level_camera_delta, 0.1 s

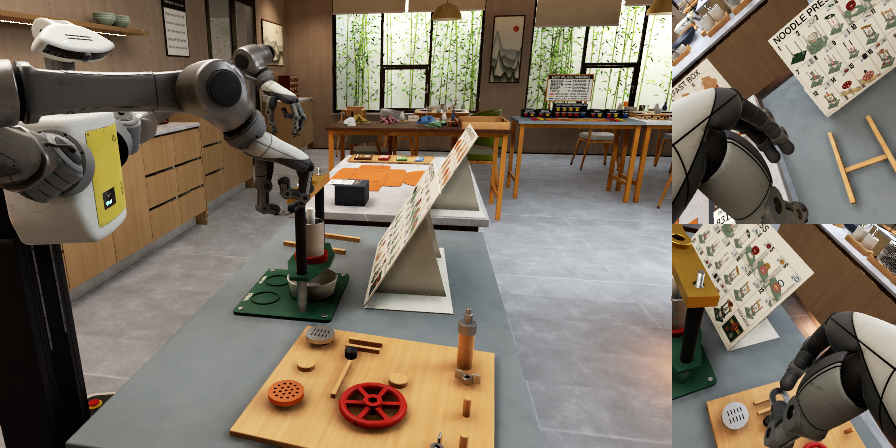R -88 218 788, -4 99 11, 89 -2 45, 4, tips 17 37 122, 18 66 124, 7 48 73, -11 44 65. L -157 159 1515, 0 100 0, -98 0 21, 49, tips 13 -18 134, 25 -83 136, 7 -84 135, -11 -43 71. Base. Camera 492, 0 29 96, 100 1 0

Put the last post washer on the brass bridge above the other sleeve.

R503486512500498500496t500503499i500497499m500500500r500500500 L500500500500500500499t500501500i500500500m500500500r500499499 B500500500
